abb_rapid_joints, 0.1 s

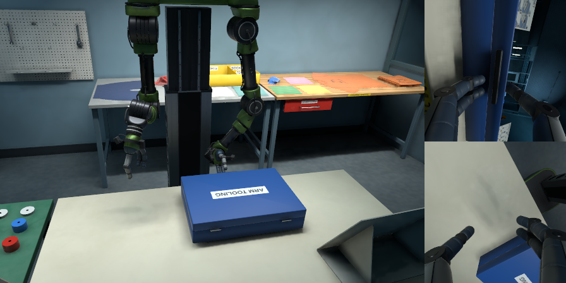R joints 8 -10 126 -14 -79 -160, 435 -295 203, 0 0 -100, -87 49 0, 72, tips 0 -45 145, 12 44 146, -12 44 147. L joints -87 -19 61 -114 -111 -46, 319 106 76, 99 1 -14, 14 0 99, 36, tips 0 27 145, 12 -26 147, -12 -26 147. Torso joints 743. Base. Camera 1543 -258 864, -87 21 -44, 22 97 3
T_ROB_R: MoveAbsJ [7.8,-10.0,126.2,-13.9,-78.6,-160.3], vmax, fine, tool0;
T_ROB_R: g_MoveTo 72.0;
T_ROB_R: Set_thumb [0.0,-45.1,145.5];
T_ROB_R: Set_index [11.5,44.2,146.5];
T_ROB_R: Set_middle [-11.5,43.7,146.9];
T_ROB_L: MoveAbsJ [-86.7,-18.6,60.6,-114.3,-111.3,-45.8], vmax, fine, tool0;
T_ROB_L: g_MoveTo 36.1;
T_ROB_L: Set_thumb [0.0,27.4,145.5];
T_ROB_L: Set_index [11.5,-25.8,146.9];
T_ROB_L: Set_middle [-11.5,-25.8,147.0];
Set_torso [743.0];
Set_base [0.0,0.0,0.0];

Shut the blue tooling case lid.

T_ROB_R: g_MoveTo 72.4;
T_ROB_R: Set_thumb [0.0,-45.1,145.2];
T_ROB_R: Set_index [11.5,43.8,146.4];
T_ROB_R: Set_middle [-11.5,44.1,146.9];
T_ROB_L: MoveAbsJ [-94.4,-20.3,64.6,-109.1,-114.2,-49.6], vmax, fine, tool0;
T_ROB_L: g_MoveTo 36.3;
T_ROB_L: Set_thumb [0.0,27.4,145.4];
T_ROB_L: Set_index [11.5,-25.9,146.8];
T_ROB_L: Set_middle [-11.5,-25.9,146.9];
Set_base [0.0,0.2,0.0];
